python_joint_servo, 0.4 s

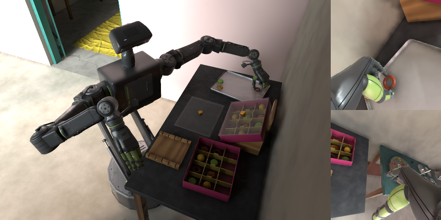R joints 98 63 -63 123 -100 97 -124, 423 -249 238, 0 0 -100, 100 0 0, 96, tips 15 -12 123, 21 106 124, 4 106 125, -13 107 122, -28 104 102. L joints 65 95 -81 54 131 -53 -54, 340 730 26, 1 0 -100, -100 -1 -1, 23, tips 15 -19 124, 15 -70 125, 7 -44 66, -10 -41 60, -21 -41 54. Torso joints 330. Base. Camera 985 -504 1053, -58 44 -69, 61 79 -2
right.servo_j([1.712, 1.108, -1.103, 2.145, -1.748, 1.696, -2.167])
right.gripper.move(0.096)
right.move_thumb(0.015, -0.012, 0.123)
right.move_index(0.021, 0.106, 0.124)
right.move_middle(0.004, 0.106, 0.125)
right.move_ring(-0.013, 0.107, 0.122)
right.move_little(-0.028, 0.104, 0.102)
left.servo_j([1.137, 1.664, -1.407, 0.949, 2.289, -0.929, -0.948])
left.gripper.move(0.023)
left.move_thumb(0.015, -0.019, 0.124)
left.move_index(0.015, -0.070, 0.125)
left.move_middle(0.007, -0.044, 0.066)
left.move_ring(-0.010, -0.041, 0.060)
left.move_little(-0.021, -0.041, 0.054)
torso.move(0.330)
base.move(0.000, 0.000, 0.000)

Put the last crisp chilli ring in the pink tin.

right.servo_j([1.712, 1.110, -1.103, 2.144, -1.747, 1.695, -2.168])
left.servo_j([1.140, 1.774, -1.279, 1.234, 2.105, -0.932, -0.688])
left.gripper.move(0.008)
left.move_thumb(0.015, -0.026, 0.123)
left.move_index(0.016, -0.064, 0.124)
